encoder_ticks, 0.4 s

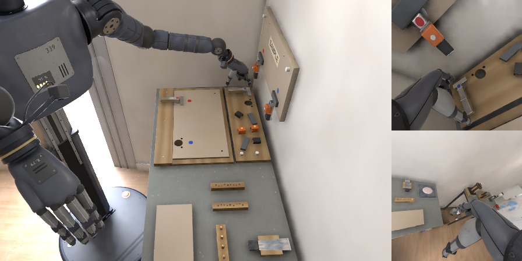R joints 81 50 -57 122 64 -100 61, 504 -193 1302, 0 0 -100, 100 0 0, 96, tips 15 -12 123, 21 106 124, 4 106 125, -13 107 122, -28 104 102. L joints -28 43 40 74 50 -44 1, 282 728 921, 0 0 -100, -75 -66 0, 68, tips 15 10 124, 15 -103 125, 6 -44 74, -10 -40 66, -21 -39 60. Torso joints 886. Base. Camera 847 -263 1783, -44 53 -72, 77 63 -1
2971,2617,1397,3431,2772,913,2742,96,15,-12,123,21,106,124,4,106,125,-13,107,122,-28,104,102,1727,2539,2508,2885,2621,1544,2054,68,15,10,124,15,-103,125,6,-44,74,-10,-40,66,-21,-39,60,886,0,0,2048

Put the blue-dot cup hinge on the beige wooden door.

2971,2616,1397,3431,2771,913,2741,96,15,-12,123,21,106,124,4,106,125,-13,107,122,-28,104,102,1744,2532,2490,2859,2621,1567,2040,68,15,10,124,15,-103,125,6,-44,74,-10,-41,66,-21,-39,60,886,0,0,2048
